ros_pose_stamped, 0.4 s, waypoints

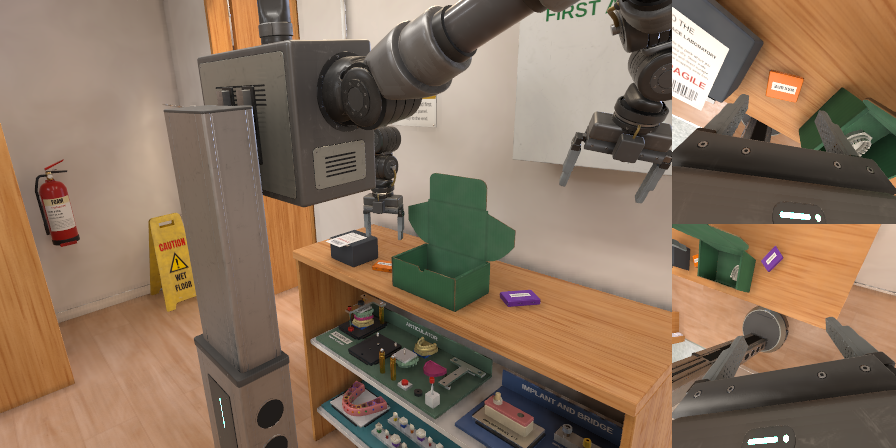R 369 -485 374, 20 36 -91, 50 -84 -22, 110. L 461 149 116, 0 0 -100, 39 -92 0, 94. Base. Camera -455 -799 582, 58 75 -31, 78 -63 -7
right_pose: {position: {x: 0.3687, y: -0.4852, z: 0.3741}, orientation: {x: -0.947, y: -0.241, z: -0.144, w: 0.154}}
right_gripper: {position: 0.1100}
left_pose: {position: {x: 0.4613, y: 0.1490, z: 0.1159}, orientation: {x: 0.980, y: 0.200, z: -0.001, w: 0.001}}
left_gripper: {position: 0.0936}
base: {forward: 0.0000, left: 0.0000, turn_left: 0.000}

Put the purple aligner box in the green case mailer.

right_pose: {position: {x: 0.3817, y: -0.4688, z: 0.2987}, orientation: {x: -0.846, y: -0.428, z: -0.266, w: 0.174}}
left_pose: {position: {x: 0.4612, y: 0.1491, z: 0.1158}, orientation: {x: 0.980, y: 0.200, z: -0.001, w: 0.001}}
